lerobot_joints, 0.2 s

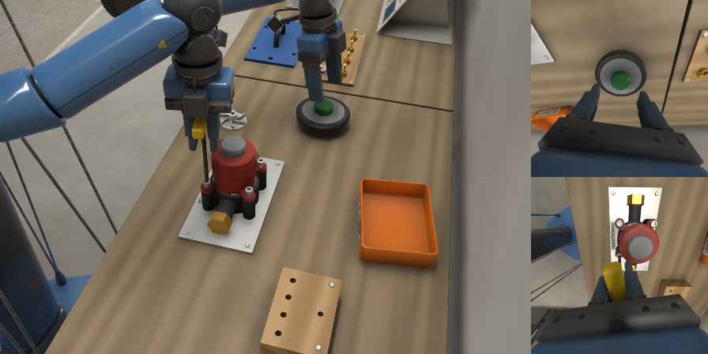R joints -47 14 97 0 -112 120, 376 101 161, 0 0 -100, 95 30 0, 22. L joints 30 10 90 8 -91 -41, 489 412 94, 21 -5 -98, 21 98 0, 66. Torso joints 831. Base. Camera 692 -474 711, -25 67 -70, 93 36 2
{"right_j1.pos": -47.0, "right_j2.pos": 14.2, "right_j3.pos": 97.3, "right_j4.pos": 0.0, "right_j5.pos": -111.6, "right_j6.pos": 119.6, "right_grip.pos": 23, "left_j1.pos": 29.7, "left_j2.pos": 9.8, "left_j3.pos": 90.1, "left_j4.pos": 8.4, "left_j5.pos": -90.8, "left_j6.pos": -41.3, "left_grip.pos": 70, "t1.pos": 831.2, "forward.pos": 0.0, "left.pos": 0.0, "turn_left.pos": 0.0}

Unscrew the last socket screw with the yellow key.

{"right_j1.pos": -46.9, "right_j2.pos": 14.1, "right_j3.pos": 97.1, "right_j4.pos": 0.0, "right_j5.pos": -111.4, "right_j6.pos": 135.0, "right_grip.pos": 0, "left_j1.pos": 29.7, "left_j2.pos": 9.8, "left_j3.pos": 90.1, "left_j4.pos": 8.4, "left_j5.pos": -90.8, "left_j6.pos": -41.3, "left_grip.pos": 70, "t1.pos": 831.2, "forward.pos": 0.0, "left.pos": 0.0, "turn_left.pos": 0.0}
